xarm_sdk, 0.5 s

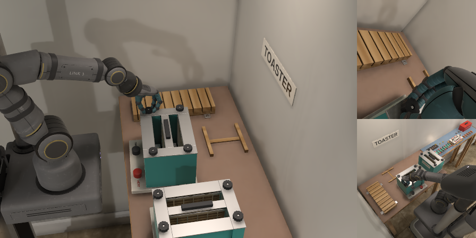R 347 124 166, 0 0 -100, 94 35 0, 17, tips 14 25 104, 18 55 105, 3 54 105. Base. Camera 271 -900 1009, 13 75 -65, 99 -16 0
arm.set_servo_cartesian([346.7, 124.4, 166.3, 179.7, 0.0, 110.2])
arm.set_gripper_position(180)
arm.move_thumb(13.7, 25.1, 103.9)
arm.move_index(18.1, 55.2, 105.5)
arm.move_middle(3.4, 54.3, 105.1)
base.move(0.0, 0.0, 0.0)

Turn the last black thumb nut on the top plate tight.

arm.set_servo_cartesian([346.4, 123.3, 167.1, 179.7, 0.1, 103.2])
arm.set_gripper_position(26)
arm.move_thumb(15.6, 47.8, 94.7)
arm.move_index(16.8, 37.7, 99.1)
arm.move_middle(3.8, 46.9, 102.2)
base.move(0.0, -0.1, 0.0)
